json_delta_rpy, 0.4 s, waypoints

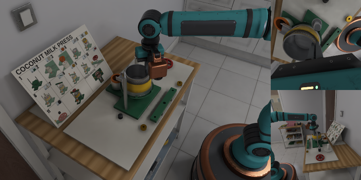R 595 253 177, 0 0 -100, -60 -80 0, 3. Camera 183 838 792, 44 -53 -72, -77 -64 0

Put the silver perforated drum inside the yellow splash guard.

{"arm": {"position": {"x": -0.1, "y": -0.1, "z": -1.9}, "rotation": {"roll": 0.5, "pitch": 0.2, "yaw": 0.0}, "grip": 0.22}}
